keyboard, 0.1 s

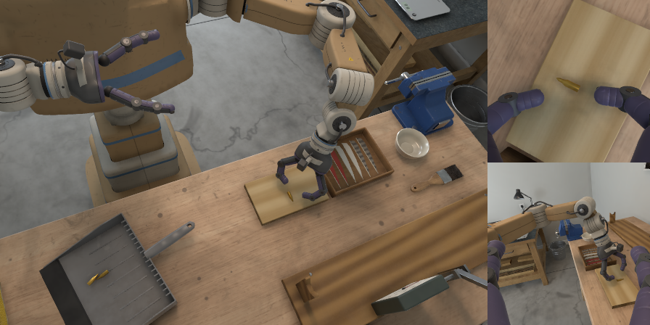R -99 487 431, 96 7 27, 25 20 -95, 126, tips 0 -74 146, 0 74 147. L 218 822 358, -25 89 -39, -78 6 62, 46, tips 0 32 130, 0 -31 131. Camera 868, 9 88 46, 99 -11 0

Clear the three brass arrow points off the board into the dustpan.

-
